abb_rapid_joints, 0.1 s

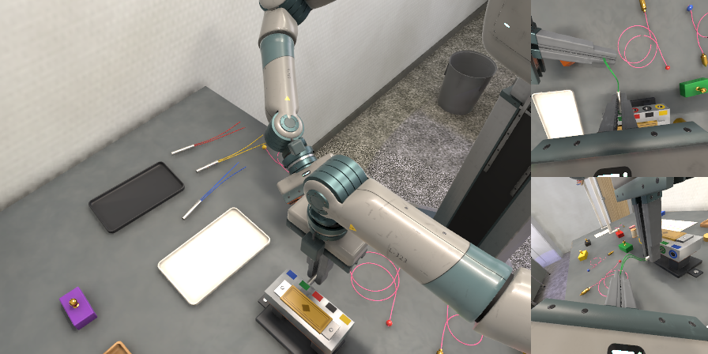R joints 52 38 -90 99 -50 25 -57, 494 38 73, -4 93 -38, 89 -14 -43, 0. L joints 67 24 -84 97 68 -89 91, 581 76 80, 0 0 -100, -33 94 0, 8. Torso joints 797. Base. Camera 830 351 797, -29 -57 -77, -89 45 0
T_ROB_R: MoveAbsJ [51.6,38.2,-89.9,99.1,-49.5,25.0,-56.5], vmax, fine, tool0;
T_ROB_R: g_MoveTo 0.3;
T_ROB_L: MoveAbsJ [66.8,24.2,-83.6,97.2,68.3,-89.4,91.4], vmax, fine, tool0;
T_ROB_L: g_MoveTo 8.1;
Set_torso [797.1];
Set_base [0.0,0.0,0.0];

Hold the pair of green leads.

T_ROB_R: MoveAbsJ [51.8,37.9,-89.6,98.5,-49.4,25.4,-56.5], vmax, fine, tool0;
T_ROB_R: g_MoveTo 0.5;
T_ROB_L: MoveAbsJ [67.0,24.1,-83.5,96.0,68.3,-89.0,90.2], vmax, fine, tool0;
T_ROB_L: g_MoveTo 0.0;
